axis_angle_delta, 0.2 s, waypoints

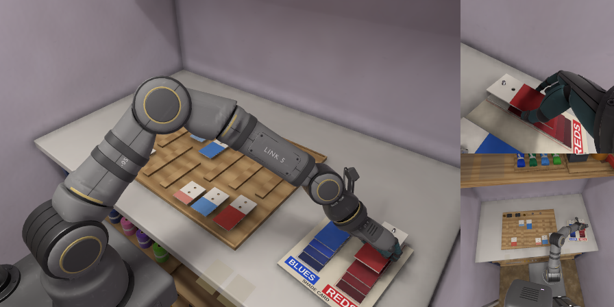R 488 -378 52, 37 -5 -93, -11 -99 1, 33, tips 13 8 105, 13 69 105, 5 38 52. Base. Camera -24 -442 651, 58 53 -62, 65 -76 -4

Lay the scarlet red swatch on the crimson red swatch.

position: 0.0 0.0 -1.2; gripper: 1.8; thumb: 0.1 1.6 -0.2; index: 0.1 -1.6 -0.2; middle: 0.0 0.0 0.0
base: 0.0 0.0 0.0
